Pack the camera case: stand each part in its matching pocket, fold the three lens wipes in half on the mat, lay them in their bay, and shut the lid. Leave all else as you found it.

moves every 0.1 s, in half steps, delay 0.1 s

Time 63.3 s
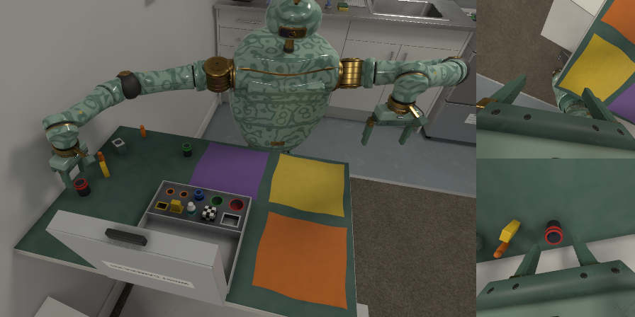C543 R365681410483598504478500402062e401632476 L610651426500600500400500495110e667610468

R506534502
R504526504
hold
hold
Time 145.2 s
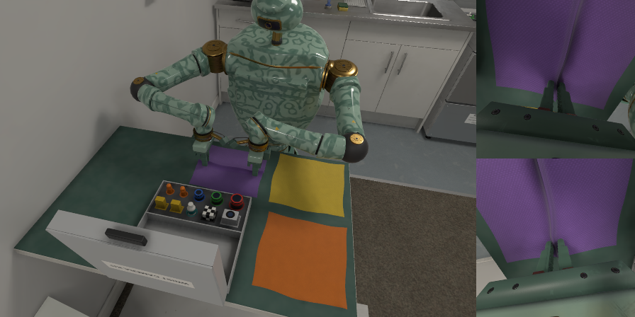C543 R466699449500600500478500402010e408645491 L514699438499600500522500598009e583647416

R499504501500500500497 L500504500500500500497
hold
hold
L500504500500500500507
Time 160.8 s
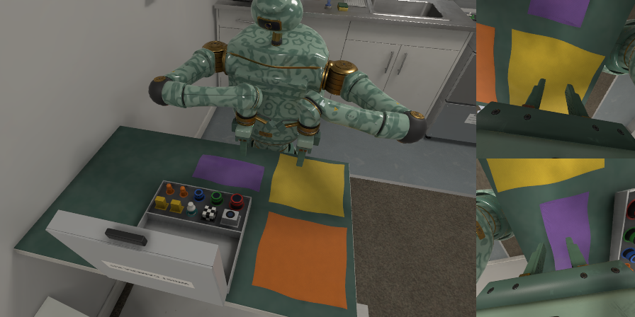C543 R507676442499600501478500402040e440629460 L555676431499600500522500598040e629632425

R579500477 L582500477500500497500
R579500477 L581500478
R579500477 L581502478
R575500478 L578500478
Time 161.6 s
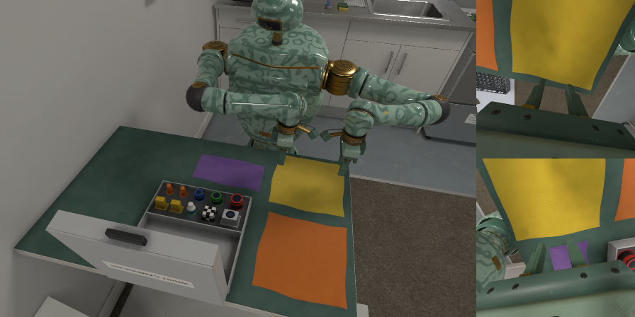C543 R536677433499600501478500402040e467628453 L584677422500600500522500598040e652631446

R500498500497500500500 L500498500
hold
hold
R500514500 L499514501
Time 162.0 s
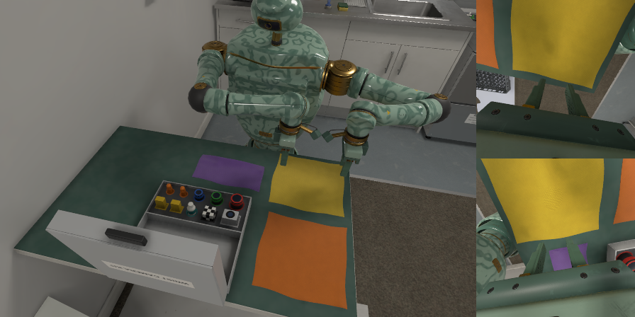C543 R537677433499600500478499402040e468628452 L585677422500600500522500598040e652631447

R499528501 L499530501
R500544503501502499500 L501546501
R501556501 L501556501
R500562503 L499562501
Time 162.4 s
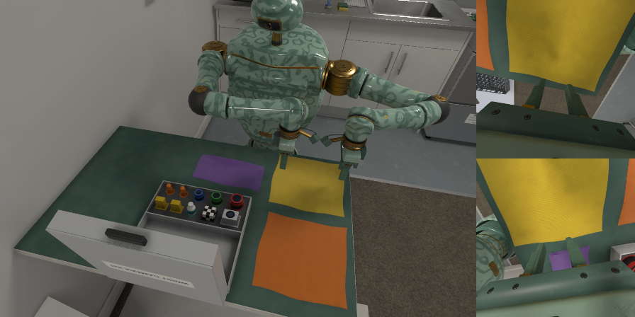C543 R537683433500600500478500402040e468632452 L585683422500600501522499598040e652633447

R500560503 L499562501
R499550501 L500550503497500500500
R500534500499500499500 L501536501
R501516501 L500518500
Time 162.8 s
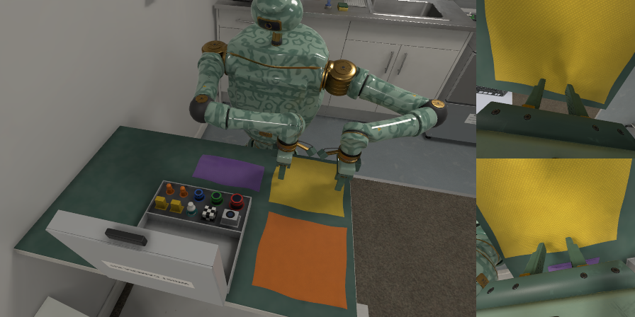C543 R537695433500600500478500403040e468640453 L585696422500600500522500598040e652637448

hold
R499500501
hold
hold
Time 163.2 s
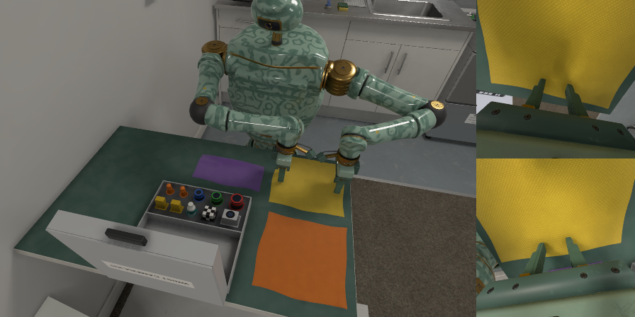C543 R537698433500600500478500403040e467642453 L585698422500600500522500598040e652637448

hold
R500500500 L500500503
R500502500 L500502503
R501504501
R501504501 L500502500
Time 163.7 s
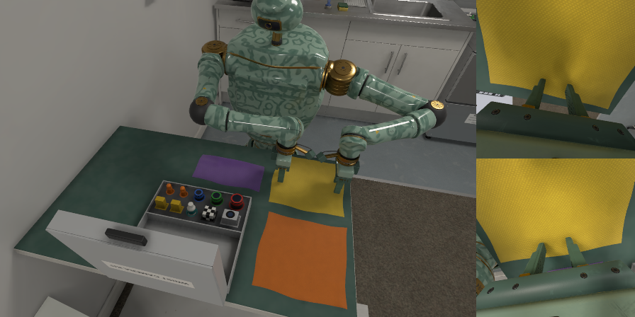C543 R537698433500600500478500403040e467642453 L585699422500600499522501598040e652637448

R500504500 L500504500
R499504501 L500504500
L500504500
hold
hold
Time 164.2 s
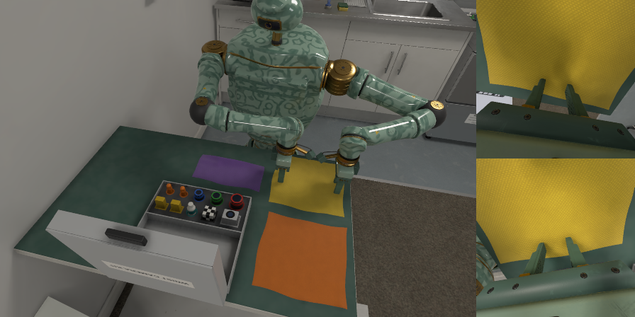C543 R537699433500600499478500403040e467642453 L585699422500600500522500598040e652638448

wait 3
L500502500
hold
hold
R499504501500500500497 L500502500500500500497
hold
R500504500500500500497 L500502500499500501497
hold
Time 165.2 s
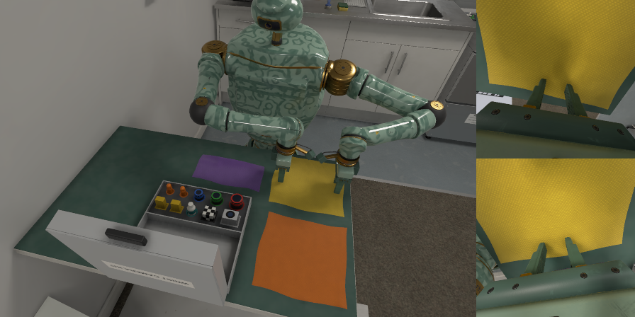C543 R537699433500600499478500403038e467642453 L585699422500600500522500598038e652638448

R500504500500500500497 L500504500500500500497
hold
R500504500500500500497 L500504500500500500497
L500502500
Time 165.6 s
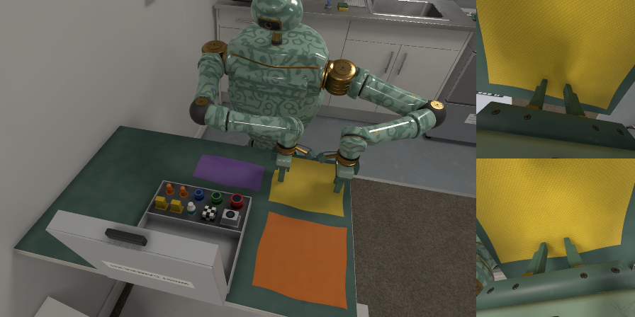C543 R537699433500600500477500403033e467642453 L585699422500600500522500598033e652638448

R499504499500500500497 L500502500500500500497
hold
R500504500500500500497 L500504500500500500497
hold
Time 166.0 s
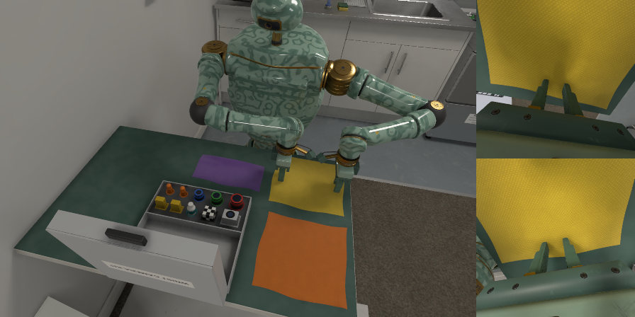C543 R537699433500600500478500403029e467642453 L585699422500600500522500598028e652638448

R500504500500500500497 L500504500500500500497
hold
R500504500500500500497 L500502500500500500497
hold
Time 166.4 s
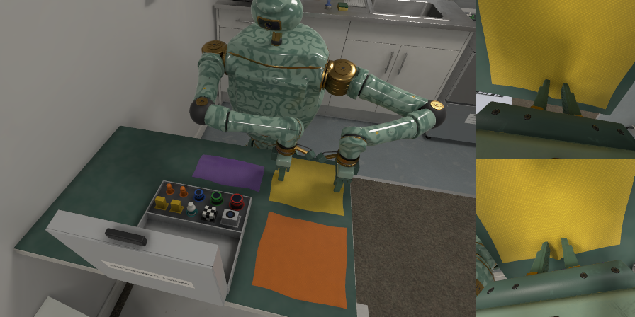C543 R537699433500600500477500403024e468642453 L585699422500600500522500598024e652638448

R500504500500500500497 L500504500500500500497
hold
R499504501500500500497 L500504503500500500497
hold
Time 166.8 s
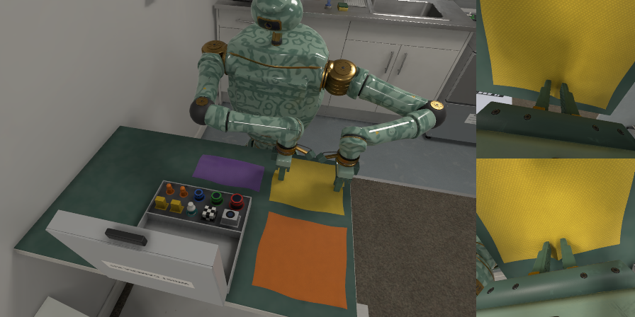C543 R537699433500600500477500403020e468642453 L585699422500600500522500598019e652638448

R500504500500500500497 L501504501500500500497
hold
R499504499500500500497 L500504500500500500497
hold
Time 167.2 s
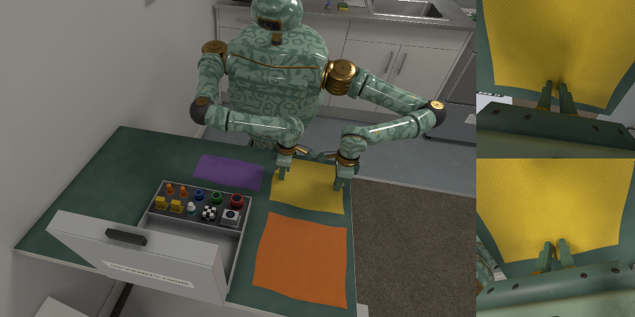C543 R537699433500600500477500403016e468642453 L585699422500600500522501598015e652638448

R497506500500500500497 L501504501500500500497
hold
R499504501501500501497 L501504501501500499497
hold
